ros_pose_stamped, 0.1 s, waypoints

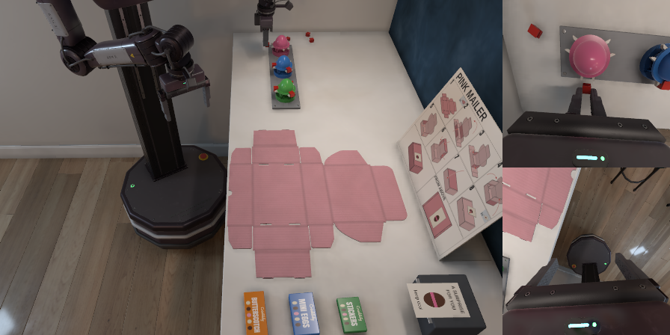R 375 1 985, 0 0 -100, 0 -100 0, 110. L 8 490 861, 0 0 -100, 87 -50 0, 15. Base. Camera 1199 -263 1698, -57 33 -75, 50 86 -1
right_pose: {position: {x: 0.3753, y: 0.0012, z: 0.9852}, orientation: {x: 1.000, y: 0.000, z: -0.001, w: 0.001}}
right_gripper: {position: 0.1100}
left_pose: {position: {x: 0.0080, y: 0.4895, z: 0.8606}, orientation: {x: -0.866, y: -0.500, z: 0.001, w: 0.001}}
left_gripper: {position: 0.0150}
base: {forward: 0.0000, left: 0.0000, turn_left: 0.000}

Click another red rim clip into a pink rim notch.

right_pose: {position: {x: 0.3756, y: 0.0019, z: 0.9852}, orientation: {x: 1.000, y: 0.000, z: -0.001, w: 0.000}}
left_pose: {position: {x: 0.0091, y: 0.4926, z: 0.8598}, orientation: {x: -0.866, y: -0.500, z: 0.001, w: 0.001}}
left_gripper: {position: 0.0000}
base: {forward: 0.0001, left: 0.0000, turn_left: 0.000}
